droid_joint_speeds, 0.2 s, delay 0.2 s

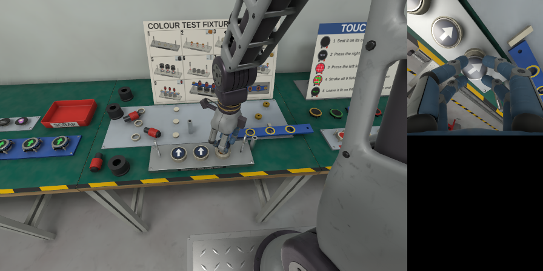R joints -15 19 136 0 26 54, 649 96 75, 0 0 -100, 78 -63 0, 21, tips 19 -18 147, 18 20 147, -18 18 147, -18 -21 147. Torso joints 384. Base. Head -4 51. Camera 298 185 546, 63 -4 -78, -7 -100 0

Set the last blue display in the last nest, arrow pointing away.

[0.01, 0.11, 0.03, -0.01, -0.14, -0.05, 0.95, 0.000, 0.000, 0.000, 0.000, 0.000, 0.000, 0.000, 0.000, 0.000, 0.000, 0.000, 0.000, 0.000, 0.000, 0.000, 0.00, 0.00, 0.00]
